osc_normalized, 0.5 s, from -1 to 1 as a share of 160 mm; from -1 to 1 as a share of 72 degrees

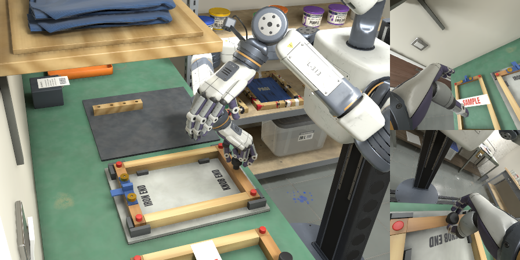R 404 0 78, 0 0 -100, -84 54 0, 36, tips 15 21 124, 24 72 125, 6 73 125, -10 40 66, -22 39 59. L 611 255 412, 0 0 -100, -97 -24 0, 96, tips 15 12 123, 21 -106 124, 4 -106 125, -13 -107 122, -28 -104 102. Base. Camera 946 982 924, -31 -77 -56, -94 35 5

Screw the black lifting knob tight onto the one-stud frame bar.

[0.003, 0.001, 0.003, -0.002, 0.004, 0.747, 0.47, 0.001, 0.036, 0.000, 0.000, -0.032, 0.000, 0.000, -0.025, 0.000, 0.000, 0.000, 0.000, 0.000, 0.000, 0.000, 0.000, 0.000, 0.000, 0.000, 0.000, 0.000, -1.00, 0.000, 0.000, 0.000, 0.000, 0.000, 0.000, 0.000, 0.000, 0.000, 0.000, 0.000, 0.000, 0.000, 0.000, 0.000, 0.000, 0.000, 0.000]
